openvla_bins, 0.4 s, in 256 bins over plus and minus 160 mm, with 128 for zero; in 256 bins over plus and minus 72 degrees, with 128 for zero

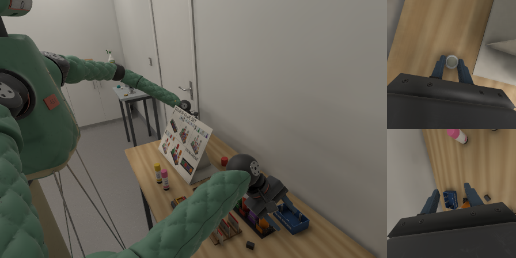R 263 256 683, 64 71 30, -72 69 -11, 60. L 6 46 1578, 32 95 0, -84 28 -46, 30. Base. Camera 756, -7 -90 -44

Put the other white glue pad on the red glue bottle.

128 128 128 128 128 128 138 127 98 110 128 128 128 66 128 128 128
